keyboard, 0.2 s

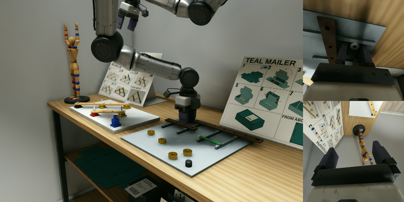R -128 -60 1193, -35 93 13, -50 -6 -86, 94. L 141 315 894, 0 100 0, 76 0 65, 33. Camera 336, 0 25 97, 100 1 0

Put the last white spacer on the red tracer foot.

L> r1 x33
